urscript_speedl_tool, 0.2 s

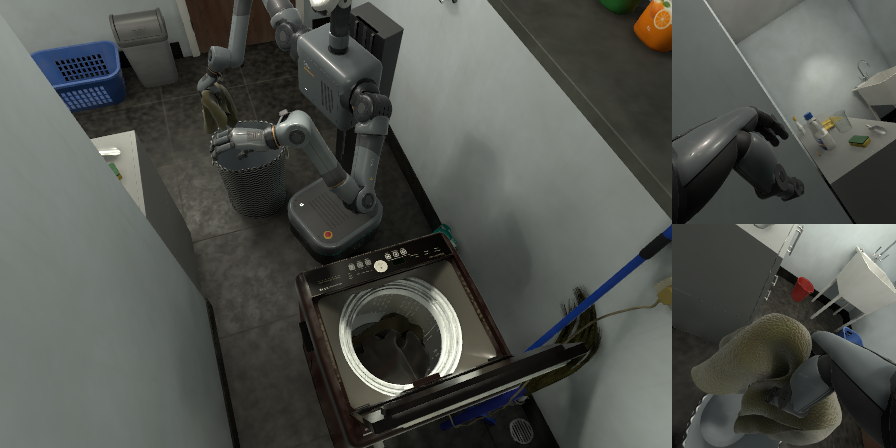R -468 1292 1327, 21 98 -1, -98 21 -6, 18, tips 23 22 124, 25 59 123, 6 55 127, -14 57 120. L -267 932 757, -61 79 -3, 78 61 18, 63, tips 17 -7 124, 27 -86 124, 6 -86 125, -16 -87 121. Base. Camera 2153, 4 87 49, 100 -5 0

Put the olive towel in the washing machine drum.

speedl(in_tool([0.192, 0.062, -0.124, -0.20, 0.04, -0.30]), a=5) # right
rq_move(246) # right
set_thumb([0.000, 0.000, 0.000]) # right
set_index([0.000, 0.000, 0.000]) # right
set_middle([0.000, 0.000, 0.000]) # right
set_ring([0.000, 0.000, 0.000]) # right
speedl(in_tool([0.000, 0.000, 0.000, 0.00, 0.00, 0.00]), a=5) # left
rq_move(88) # left
set_thumb([0.000, 0.000, 0.000]) # left
set_index([0.000, 0.000, 0.000]) # left
set_middle([0.000, 0.000, 0.000]) # left
set_ring([0.000, 0.000, 0.000]) # left
set_base([0.000, 0.000, 0.00])
